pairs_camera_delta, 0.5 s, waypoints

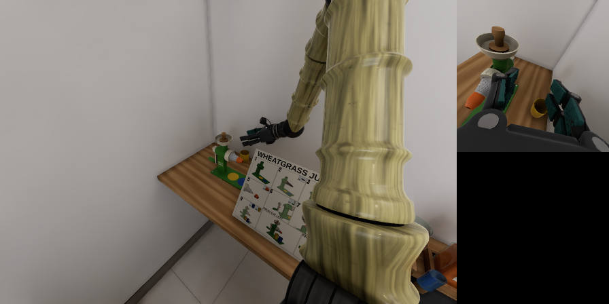R 98 -71 870, -74 13 66, 53 -48 70, 63. Base. Head -39 34. Camera 636, 0 -83 -56

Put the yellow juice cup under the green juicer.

position x=+39 y=+91 z=+87 rotation rx=+4.4 ry=+15.5 rz=+16.3 | base forward=+0 left=+0 turn_left=+0.0 | head pan=+0.1 tilt=+0.0
